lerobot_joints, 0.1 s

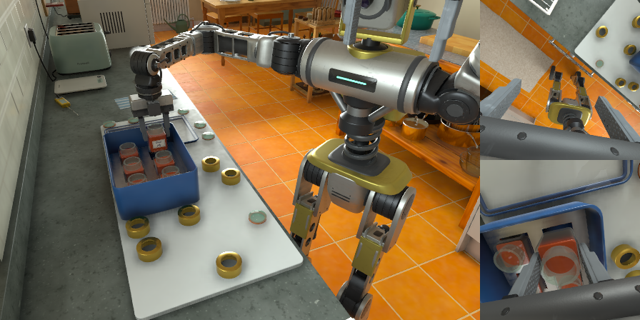R joints 97 88 -96 105 -89 91 -47, 362 -452 112, 0 0 -100, -90 43 0, 53. L joints 163 21 -132 73 -28 108 -144, 369 163 480, 0 0 -100, 0 -100 0, 110. Torso joints 471. Base. Camera 878 343 615, -62 -56 -54, -67 74 -1
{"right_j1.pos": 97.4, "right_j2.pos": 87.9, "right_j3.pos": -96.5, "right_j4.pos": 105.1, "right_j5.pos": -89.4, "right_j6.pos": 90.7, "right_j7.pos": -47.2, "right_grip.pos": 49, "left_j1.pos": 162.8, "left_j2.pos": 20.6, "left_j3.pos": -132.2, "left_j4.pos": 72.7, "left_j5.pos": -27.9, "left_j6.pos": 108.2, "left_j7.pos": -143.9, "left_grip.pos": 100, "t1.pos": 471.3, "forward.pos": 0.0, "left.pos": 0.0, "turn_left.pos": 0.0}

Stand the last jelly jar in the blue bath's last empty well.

{"right_j1.pos": 96.6, "right_j2.pos": 87.9, "right_j3.pos": -96.9, "right_j4.pos": 105.1, "right_j5.pos": -89.7, "right_j6.pos": 89.6, "right_j7.pos": -47.2, "right_grip.pos": 39, "left_j1.pos": 162.8, "left_j2.pos": 20.6, "left_j3.pos": -132.2, "left_j4.pos": 72.8, "left_j5.pos": -27.9, "left_j6.pos": 108.2, "left_j7.pos": -143.9, "left_grip.pos": 100, "t1.pos": 471.4, "forward.pos": 0.0, "left.pos": 0.0, "turn_left.pos": 0.0}
